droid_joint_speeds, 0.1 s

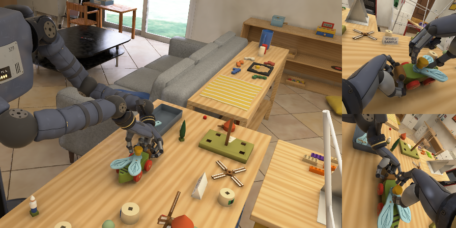R joints 78 11 -94 82 62 -50 30, 557 108 95, -1 -1 -100, 64 77 -1, 37, tips 15 21 124, 24 73 126, 6 73 125, -10 40 64, -22 39 58. L joints 18 30 -17 83 82 -52 6, 565 160 28, -10 -79 -60, -99 13 0, 27, tips 16 -19 107, 16 -77 108, 6 -45 63, -10 -43 56, -22 -42 51. Torso joints 701. Camera 912 -781 781, -24 84 -49, 94 33 11

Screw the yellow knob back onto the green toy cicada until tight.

[-0.11, -0.08, 0.24, -0.54, 1.37, -0.04, -2.42, 0.62, 0.000, 0.000, 0.000, 0.000, 0.000, 0.000, 0.000, 0.000, 0.000, 0.000, -0.001, 0.010, -0.002, -0.001, 0.018, 0.00, 0.00, 0.00, 0.00, 0.00, 0.00, 0.00, 0.88, 0.000, 0.000, 0.000, 0.000, 0.000, 0.000, 0.000, 0.000, 0.000, 0.000, 0.000, 0.000, 0.000, 0.000, 0.000, 0.000]
